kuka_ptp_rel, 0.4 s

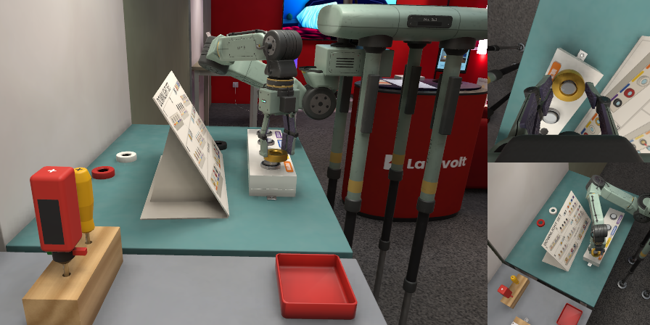R joints -4 111 -72 115 117 -96 4, 387 371 113, 0 0 -100, 88 48 0, 58. Torso joints 605. Base. Camera 479 1314 413, -1 -94 -34, -100 0 3

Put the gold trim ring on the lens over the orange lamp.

PTP_REL {A1 2.53, A2 -1.06, A3 0.51, A4 2.19, A5 -0.46, A6 0.03, A7 -0.46}
GRIP(50.7)
